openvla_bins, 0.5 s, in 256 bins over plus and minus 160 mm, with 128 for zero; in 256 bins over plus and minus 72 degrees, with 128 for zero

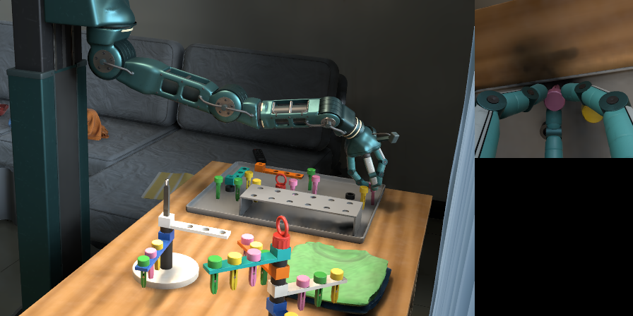R 363 68 1833, 30 92 25, -83 38 -41, 19, tips 0 -17 152, 16 9 152, -16 9 152. Base. Camera 702, 5 -95 -32

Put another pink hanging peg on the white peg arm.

124 108 84 127 133 129 7 128 128 128 128 128 128 128 128 128 128 128 128
